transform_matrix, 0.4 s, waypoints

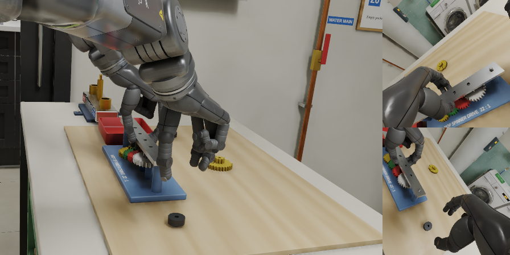R 439 -230 111, 0 0 -100, 87 50 0, 58, tips 15 10 124, 24 83 125, 7 83 125, -10 40 66, -21 39 59. L 441 -9 84, 1 -2 -100, -100 -1 -1, 23, tips 15 -27 124, 24 -65 126, 6 -65 125, -10 -43 56, -22 -42 51. Base. Camera 194 -827 355, 37 89 -28, 93 -36 10
right matrix: -0.496 0.868 0.001 0.439 0.868 0.496 -0.001 -0.230 -0.001 0.001 -1.000 0.111; gripper: 0.058; thumb: 0.015 0.010 0.124; index: 0.024 0.083 0.125; middle: 0.007 0.083 0.125; ring: -0.010 0.040 0.066; little: -0.021 0.039 0.059
left matrix: 0.011 -1.000 0.006 0.441 -1.000 -0.012 -0.015 -0.009 0.015 -0.006 -1.000 0.084; gripper: 0.023; thumb: 0.015 -0.027 0.124; index: 0.024 -0.065 0.126; middle: 0.006 -0.065 0.125; ring: -0.010 -0.043 0.056; little: -0.022 -0.042 0.051
base: 0.000 0.000 0.000

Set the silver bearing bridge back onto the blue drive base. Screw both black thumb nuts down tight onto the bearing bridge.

right matrix: -0.496 0.868 0.002 0.439 0.868 0.496 -0.002 -0.230 -0.002 0.001 -1.000 0.111; gripper: 0.047; thumb: 0.015 0.017 0.124; index: 0.024 0.079 0.125; middle: 0.007 0.079 0.125
left matrix: 0.012 -1.000 0.006 0.440 -1.000 -0.012 -0.016 -0.009 0.016 -0.006 -1.000 0.084; gripper: 0.024; thumb: 0.015 -0.026 0.124; index: 0.024 -0.066 0.126; middle: 0.006 -0.066 0.125; ring: -0.011 -0.044 0.056
